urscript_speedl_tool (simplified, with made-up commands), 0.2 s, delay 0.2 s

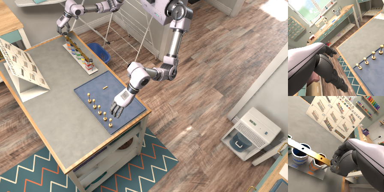R -520 1160 1372, 1 100 0, -80 1 -60, 23, tips 15 28 124, 22 66 125, 5 66 125, -12 41 57, -27 39 53. L -35 1000 618, 0 100 0, 81 0 59, 96, tips 15 12 123, 26 -105 124, 5 -106 125, -16 -106 122, -40 -102 103. Base. Camera 1292, 7 82 57, 100 -9 0

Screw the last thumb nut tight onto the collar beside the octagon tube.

right: speedl(in_tool([0.002, 0.000, -0.002, 0.01, 0.00, 1.99]), a=5)
right: rq_move(233)
right: set_thumb([0.000, 0.000, 0.000])
right: set_index([0.000, 0.000, 0.000])
right: set_middle([0.000, 0.000, 0.000])
right: set_ring([0.000, 0.000, 0.000])
right: set_little([0.000, 0.000, 0.000])
left: speedl(in_tool([0.000, 0.000, 0.000, 0.00, 0.00, 0.00]), a=5)
left: rq_move(0)
left: set_thumb([0.000, 0.000, 0.000])
left: set_index([0.000, 0.000, 0.000])
left: set_middle([0.000, 0.000, 0.000])
left: set_ring([0.000, 0.000, 0.000])
left: set_little([0.000, 0.000, 0.000])
set_base([0.000, 0.000, 0.00])
